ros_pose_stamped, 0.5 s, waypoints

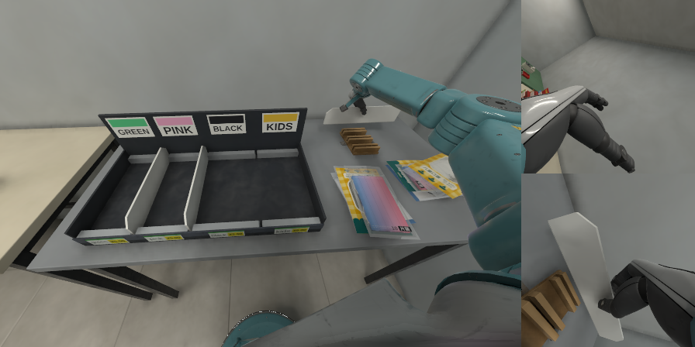R 634 -625 116, -17 -59 -79, 96 -27 0, 0, tips 14 38 124, 18 52 125, 5 53 125. L 207 298 660, 83 -50 24, -44 -86 -24, 96, tips 15 12 123, 21 -106 124, 4 -106 125. Base. Head -20 48. Camera 166 -27 461, 63 -23 -74, -34 -94 0
right_pose: {position: {x: 0.6339, y: -0.6245, z: 0.1164}, orientation: {x: 0.755, y: 0.569, z: -0.260, w: 0.198}}
right_gripper: {position: 0.0000}
right_thumb: {thumb_x: 0.0139, thumb_y: 0.0376, thumb_z: 0.1236}
right_index: {index_x: 0.0184, index_y: 0.0520, index_z: 0.1251}
right_middle: {middle_x: 0.0046, middle_y: 0.0527, middle_z: 0.1245}
left_pose: {position: {x: 0.2069, y: 0.2983, z: 0.6601}, orientation: {x: 0.568, y: -0.236, z: 0.781, w: 0.113}}
left_gripper: {position: 0.0960}
left_thumb: {thumb_x: 0.0152, thumb_y: 0.0119, thumb_z: 0.1231}
left_index: {index_x: 0.0212, index_y: -0.1056, index_z: 0.1243}
left_middle: {middle_x: 0.0041, middle_y: -0.1062, middle_z: 0.1253}
base: {forward: 0.0000, left: 0.0000, turn_left: 0.000}
head: {pan: -0.349, tilt: 0.838}

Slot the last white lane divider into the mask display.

right_pose: {position: {x: 0.6339, y: -0.6245, z: 0.1379}, orientation: {x: 0.754, y: 0.569, z: -0.261, w: 0.198}}
right_thumb: {thumb_x: 0.0169, thumb_y: 0.0550, thumb_z: 0.1165}
right_index: {index_x: 0.0193, index_y: 0.0384, index_z: 0.1193}
right_middle: {middle_x: 0.0043, middle_y: 0.0487, middle_z: 0.1221}
left_pose: {position: {x: 0.2069, y: 0.2987, z: 0.6599}, orientation: {x: 0.568, y: -0.236, z: 0.780, w: 0.113}}
base: {forward: 0.0000, left: -0.0001, turn_left: 0.000}
head: {pan: -0.347, tilt: 0.839}
